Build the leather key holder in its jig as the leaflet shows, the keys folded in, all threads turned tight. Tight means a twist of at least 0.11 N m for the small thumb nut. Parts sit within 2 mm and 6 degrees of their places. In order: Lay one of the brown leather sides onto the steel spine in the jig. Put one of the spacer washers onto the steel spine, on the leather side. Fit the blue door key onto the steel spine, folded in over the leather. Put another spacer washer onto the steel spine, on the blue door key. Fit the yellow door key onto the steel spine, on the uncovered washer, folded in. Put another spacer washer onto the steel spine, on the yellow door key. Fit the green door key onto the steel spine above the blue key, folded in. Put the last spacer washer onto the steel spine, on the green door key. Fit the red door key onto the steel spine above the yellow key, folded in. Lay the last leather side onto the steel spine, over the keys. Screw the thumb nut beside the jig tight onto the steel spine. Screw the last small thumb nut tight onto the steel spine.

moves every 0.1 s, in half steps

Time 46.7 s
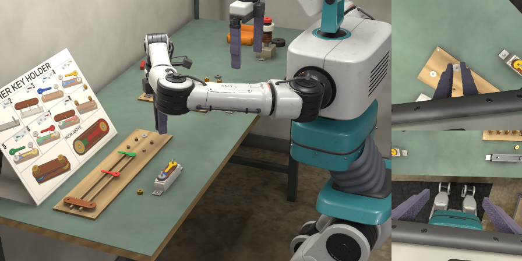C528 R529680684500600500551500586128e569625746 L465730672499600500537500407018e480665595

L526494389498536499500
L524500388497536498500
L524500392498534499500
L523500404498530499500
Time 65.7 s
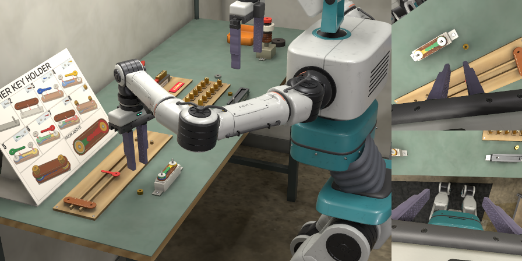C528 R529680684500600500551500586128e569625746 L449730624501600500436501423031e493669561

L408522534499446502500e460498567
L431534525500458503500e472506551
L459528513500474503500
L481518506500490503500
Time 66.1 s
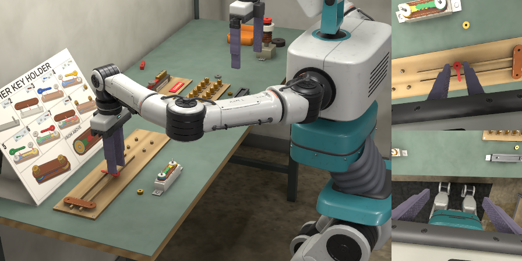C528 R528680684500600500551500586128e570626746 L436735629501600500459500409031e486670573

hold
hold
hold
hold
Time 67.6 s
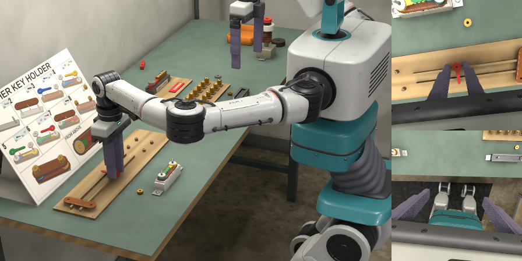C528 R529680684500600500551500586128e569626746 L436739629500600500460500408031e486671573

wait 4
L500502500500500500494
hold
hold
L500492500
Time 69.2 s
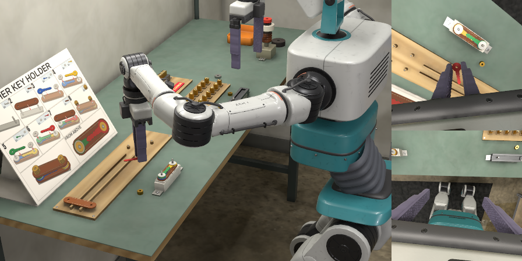C528 R528680684500600500551500586128e569626746 L456728631499600500538501408021e491669564

L585500508500402497500
L575502508500412497500
L560502505501428498500
L539500503501452498500
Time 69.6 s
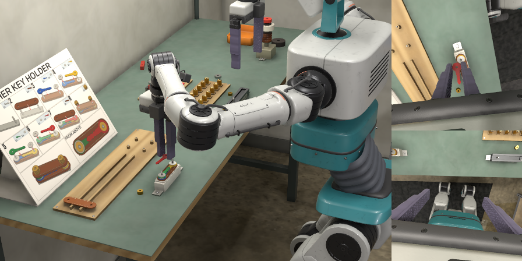C528 R528680684500600500551500586128e569625746 L472728633499600500587501450021e493668561

L520500502500476497500
L506500502498490499500
hold
L500500500
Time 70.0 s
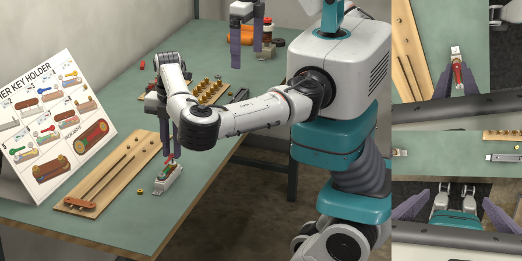C528 R528680684500600500551500586128e569625746 L474728633500600500592500461021e493668561

hold
hold
L500504500
L500508500500498500500
L500510500
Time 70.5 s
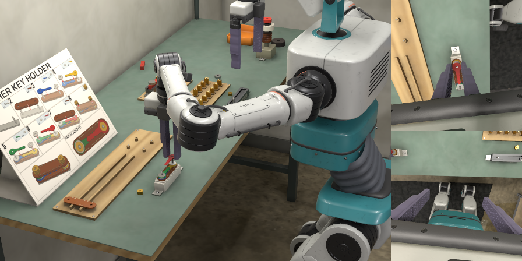C528 R528680684500600500551500586128e569625746 L474729633500600500592500461021e493669561

L500510500
L500508500
L500508500
L500508500
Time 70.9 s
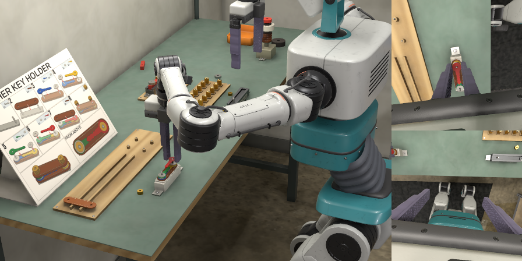C528 R528680684500600500551500586128e569625746 L475731633500600500592500461021e493669561

L500508500
L500508500
L500508500
L500508500
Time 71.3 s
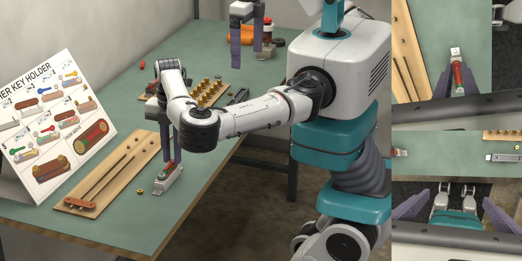C528 R528680684500600500551500586128e569625746 L474733633500600500592500461021e493670560

L500506500500500500510
L500502500500500500508
hold
L500500500
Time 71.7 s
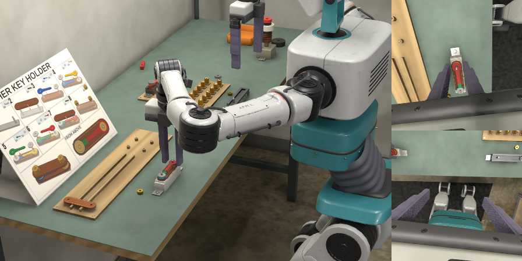C528 R528680684500600500551500586128e569625746 L474733633500600500592500461031e493670560

hold
hold
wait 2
L500492500
L498484499
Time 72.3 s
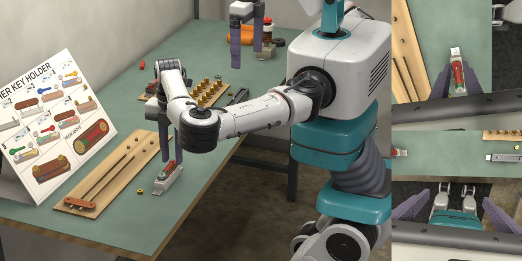C528 R528680684500600500551500586128e569625746 L474732633500600500592500461029e493670560

L493480495500506500500
L484480489500514500508
L461486475500530500500
L439494462500548500500
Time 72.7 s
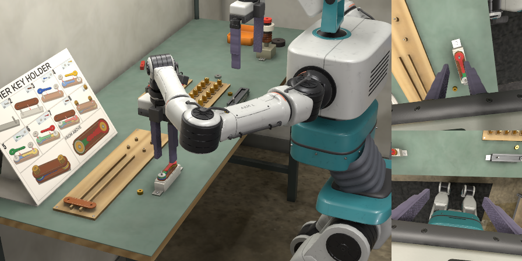C528 R529680684500600500551500586128e569625746 L468729629500600500584500446037e494669559

L419500448500562500500
L406502442500572500500e506500492
L401502439500576500500e499498502
L400500438499576502500e494498508
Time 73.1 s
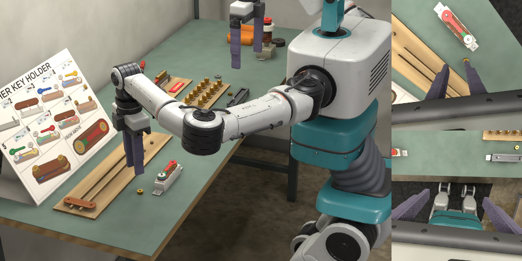C528 R529680684500600500551500586128e569625746 L448729616501600500545500410037e495670558

L400500438500578503500e490496515
L401500439500578503500
L403504440500576503500
L406512442499572502500
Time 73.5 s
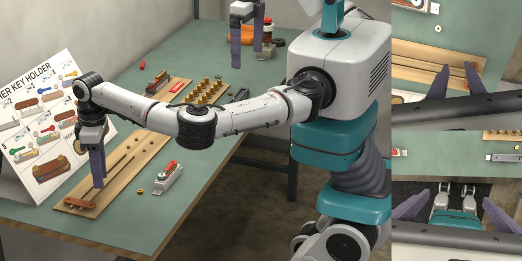C528 R529680684500600500551500586128e569626746 L429729604501600501495501400037e492669563

L423524454498560503500
L442532467498546503500
L465528480499526502500
L486518493499510502500
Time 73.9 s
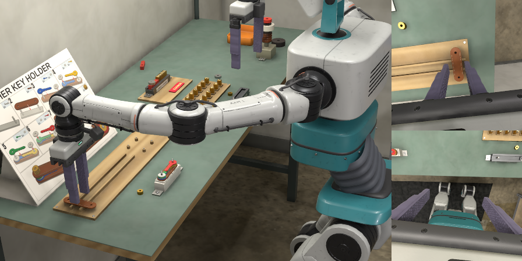C528 R528680684500600500551500586128e569626746 L416735595501600500461501408037e487671571

L496508499
hold
hold
L500502500500502500500
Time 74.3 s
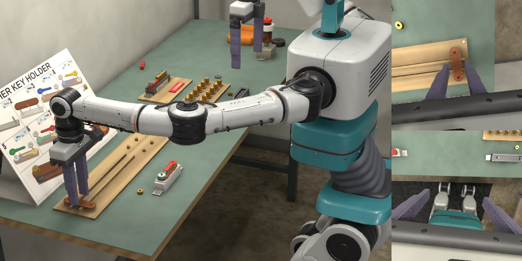C528 R528680684500600500551500586128e569626746 L416736595500600500460500408037e487671571

L499506502
L499512502
L500516500
L500514500
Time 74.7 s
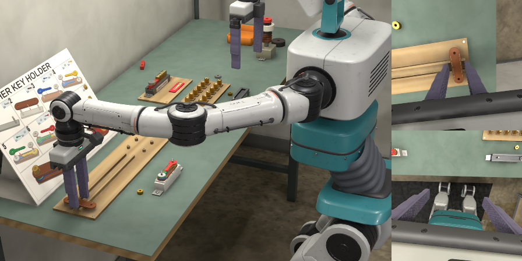C528 R528680684500600500551500586128e569626746 L416739595500600500460500408037e487672571

L500508500
L500504500
hold
L500502500500500500481
hold
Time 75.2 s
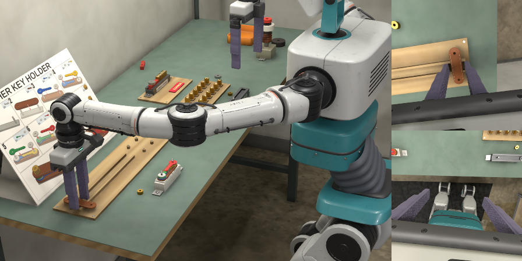C528 R529680684500600500551500586128e569626746 L416739596500600500460500408037e487672571

hold
hold
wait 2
L502490501500500500490
L506474502500496500500
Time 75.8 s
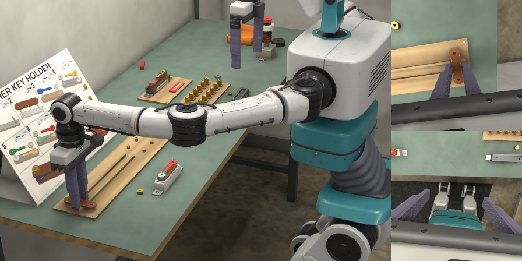C528 R528680684500600500551500586128e569626746 L416739596500600500460500408025e487672571

L524452512500480500500
L546442525500462500500
L570458539500442500500
L591482548501426498500
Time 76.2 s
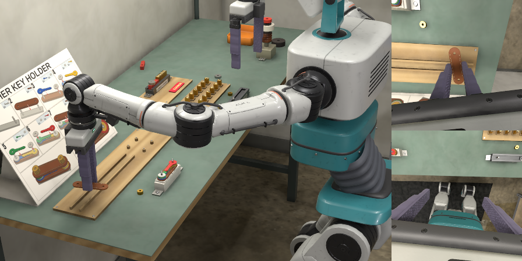C528 R529680684500600500551500586128e569626746 L423729599499600500480500402025e491669564

L603496552501418498500
L606500554501414498500
L606500557502414497500e520500475
L606502557502414497500e514496483
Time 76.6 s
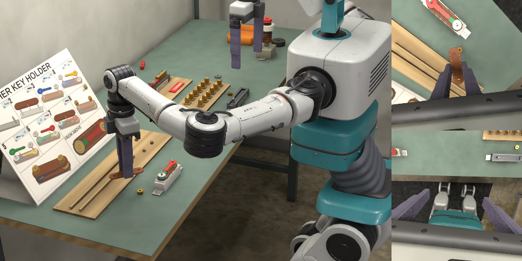C528 R529680684500600500551500586128e569625746 L448728613499600500548500412025e497670556

L603502555501416498500e507494493
L597502550501420498500
L578500542502436497500
L548500526501462496500
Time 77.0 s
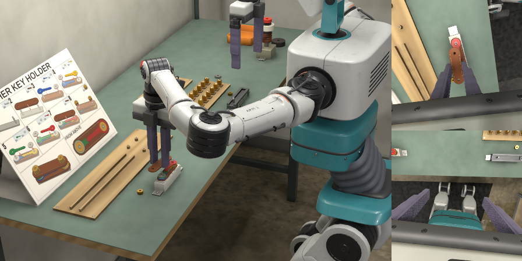C528 R529680684500600500551500586128e569626746 L468728623499600500588501453025e498669555

L522502513501482496500
L507502505501492498500
L502500501
hold
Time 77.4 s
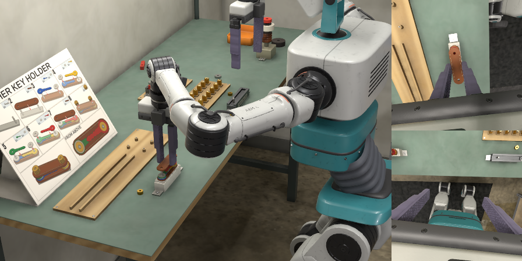C528 R528680684500600500551500586128e569626746 L471728625500600500592500461025e498669555

hold
L500504500
L500508500500502500500
L500510500
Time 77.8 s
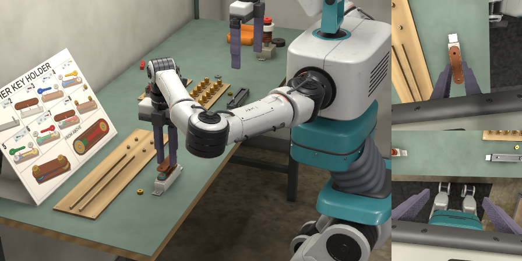C528 R529680684500600500551500586128e569626746 L471729625500600500592500460025e498670555

L500510500
L500508500
L500508500
L500508500
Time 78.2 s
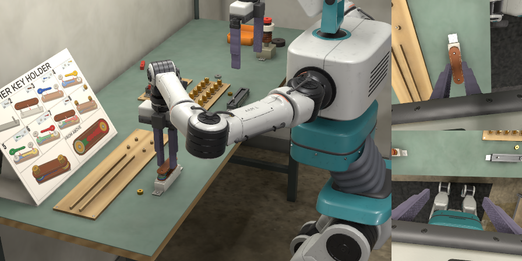C528 R528680684500600500551500586128e569626746 L471731625500600500592500460025e498670555

L500506500
L500506500
L500506500
L500506500
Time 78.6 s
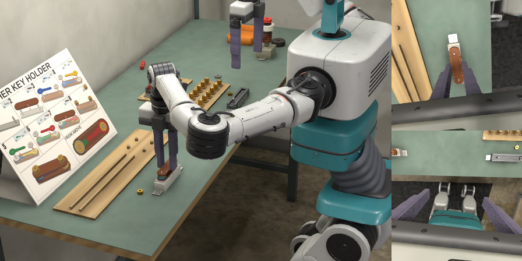C528 R529680684500600500551500586128e569626746 L471732625500600500592500460025e498670555

L500506500500500500510
hold
hold
hold
